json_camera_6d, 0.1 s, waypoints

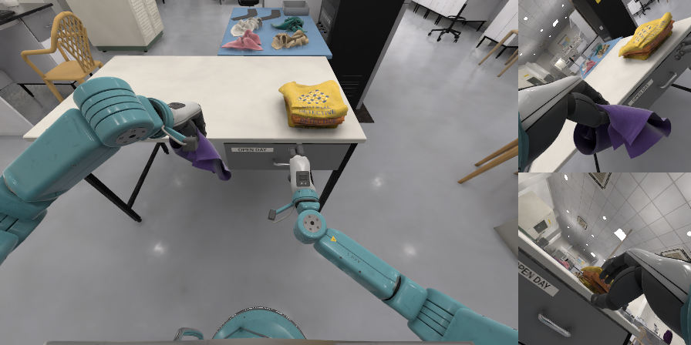R 103 -40 593, 1 -37 93, 0 -93 -37, 34, tips 15 23 124, 21 71 125, 4 71 125. L -146 -82 471, 4 44 90, -18 89 -43, 0, tips 13 -40 125, 21 -51 126, 3 -49 126. Base. Head 0 52. Camera 1267, 0 -62 -79
{"right": {"position": [0.103, -0.040, 0.593], "rotation": [-1.000, -0.004, 0.006, 0.001, -0.929, -0.370], "gripper": 0.034, "thumb": [0.015, 0.023, 0.124], "index": [0.021, 0.071, 0.125], "middle": [0.004, 0.071, 0.125]}, "left": {"position": [-0.146, -0.082, 0.471], "rotation": [0.984, 0.139, -0.114, -0.175, 0.886, -0.429], "gripper": 0.000, "thumb": [0.013, -0.040, 0.125], "index": [0.021, -0.051, 0.126], "middle": [0.003, -0.049, 0.126]}, "base": [0.000, 0.000, 0.000], "head": [0.000, 0.906]}

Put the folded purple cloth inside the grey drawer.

{"right": {"position": [0.103, -0.027, 0.610], "rotation": [-1.000, 0.000, -0.002, 0.001, -0.929, -0.369], "gripper": 0.033, "thumb": [0.015, 0.022, 0.124], "index": [0.021, 0.071, 0.125], "middle": [0.004, 0.072, 0.125]}, "left": {"position": [-0.147, -0.083, 0.471], "rotation": [0.984, 0.137, -0.111, -0.172, 0.885, -0.433], "gripper": 0.000, "thumb": [0.020, -0.077, 0.106], "index": [0.019, -0.027, 0.114], "middle": [0.006, -0.034, 0.118]}, "base": [0.000, -0.001, 0.001], "head": [-0.002, 0.906]}
